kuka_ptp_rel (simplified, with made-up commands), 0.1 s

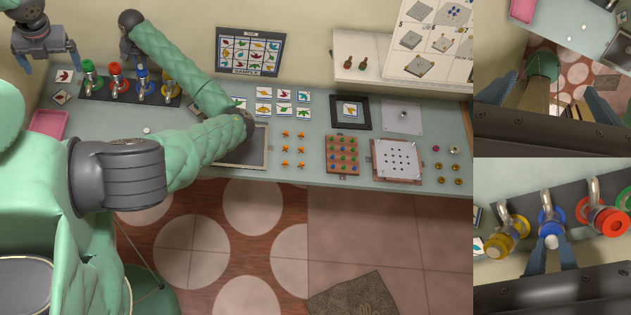R joints 39 32 -47 94 49 -100 52, 789 -195 946, 0 0 -100, 17 98 0, 20. L joints 164 -2 -140 135 -17 33 -126, 444 -37 1347, 0 0 -100, 0 -100 0, 110. Torso joints 897. Camera -303 -366 2200, 47 -10 -88, -11 -99 6

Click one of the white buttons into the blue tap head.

R: PTP_REL {A1 -0.07, A2 -0.04, A3 -0.05, A4 -0.18, A5 -0.10, A6 0.19, A7 -0.09}
R: GRIP(10.5)
